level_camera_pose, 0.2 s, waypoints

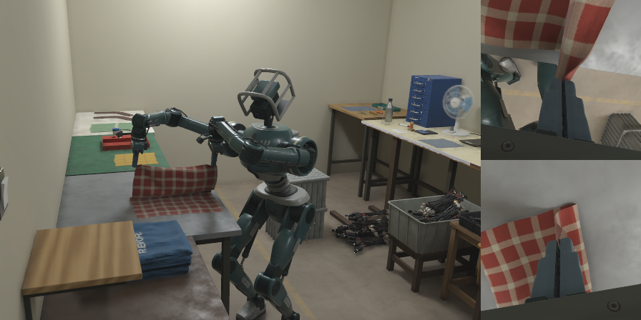R -474 648 2019, -18 98 4, -30 -9 95, 2. L -112 655 2080, -10 98 18, -28 -20 94, 2. Base. Camera 1639, 1 29 96, 100 -2 0
R382662755482598504470491595002 L472664770490598518472480594002 B500500500

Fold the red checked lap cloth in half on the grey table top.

R383665749481598507470487595000 L473666766491598519472479594000
